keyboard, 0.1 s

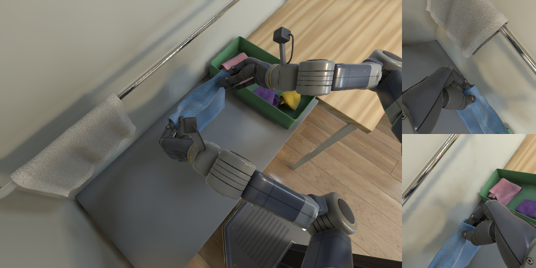R 52 502 383, -89 46 -6, 13 38 91, 1, tips 15 35 126, 21 51 126, 3 51 126, -13 47 122, -28 49 110. L -71 500 251, -2 46 89, 90 -38 21, 0, tips 15 -39 125, 23 -52 126, 4 -51 127, -12 -47 122, -28 -49 110. Camera 775, -2 92 40, 100 3 0

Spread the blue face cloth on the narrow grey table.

R> a11 f3 w8 i1 j1 x1 L> a11 f3 w8 i1 j1
